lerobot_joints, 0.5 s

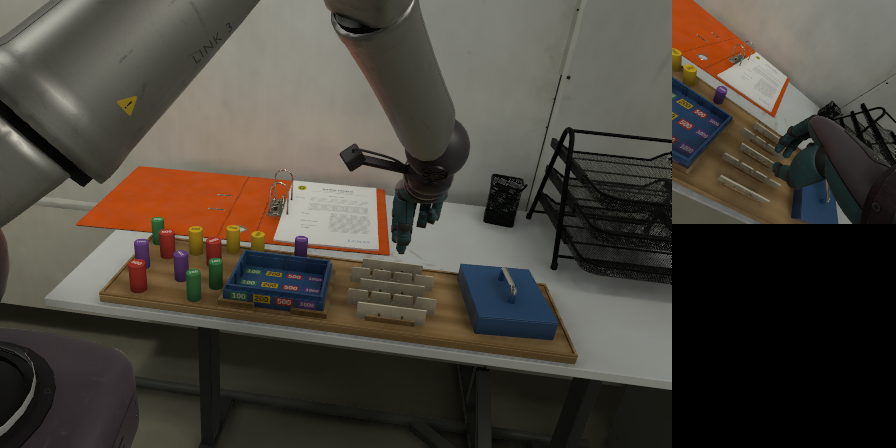R joints 53 51 9 83 -123 -23 89, 551 -387 145, 8 -1 -100, 99 -14 8, 13, tips 15 33 124, 23 61 126, 6 60 125, -10 40 66, -22 39 59. Torso joints 690. Base. Camera -205 -222 538, 90 -7 -44, -4 -100 8
{"j1.pos": 53.1, "j2.pos": 51.4, "j3.pos": 9.4, "j4.pos": 82.9, "j5.pos": -123.0, "j6.pos": -22.7, "j7.pos": 89.4, "grip.pos": 13, "thumb_x.pos": 15.0, "thumb_y.pos": 33.0, "thumb_z.pos": 124.2, "index_x.pos": 23.4, "index_y.pos": 61.0, "index_z.pos": 125.7, "middle_x.pos": 6.0, "middle_y.pos": 60.4, "middle_z.pos": 125.2, "ring_x.pos": -10.0, "ring_y.pos": 40.2, "ring_z.pos": 66.1, "little_x.pos": -21.7, "little_y.pos": 39.5, "little_z.pos": 59.1, "t1.pos": 690.2, "forward.pos": 0.0, "left.pos": 0.0, "turn_left.pos": 0.0}

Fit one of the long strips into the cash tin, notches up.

{"j1.pos": 52.9, "j2.pos": 50.9, "j3.pos": 9.1, "j4.pos": 82.9, "j5.pos": -123.6, "j6.pos": -23.1, "j7.pos": 90.3, "grip.pos": 13, "thumb_x.pos": 14.8, "thumb_y.pos": 32.6, "thumb_z.pos": 124.7, "index_x.pos": 23.2, "index_y.pos": 60.8, "index_z.pos": 125.9, "middle_x.pos": 6.0, "middle_y.pos": 60.5, "middle_z.pos": 125.4, "ring_x.pos": -10.0, "ring_y.pos": 40.3, "ring_z.pos": 66.1, "little_x.pos": -21.3, "little_y.pos": 39.6, "little_z.pos": 59.4, "t1.pos": 635.4, "forward.pos": -0.1, "left.pos": 0.0, "turn_left.pos": 0.0}
